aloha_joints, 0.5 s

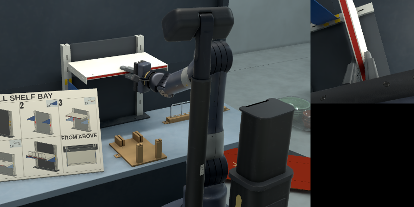R joints 11 6 112 136 37 -52, 563 0 299, 97 24 1, -1 0 100, 12. Torso joints 321. Camera -985 972 923, 75 -54 -38, -58 -81 2
[0.186, 0.105, 1.955, 2.377, 0.646, -0.913, 0.11, 0.321]

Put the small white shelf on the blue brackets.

[0.170, 0.223, 1.995, 2.532, 0.778, -1.111, 0.00, 0.322]
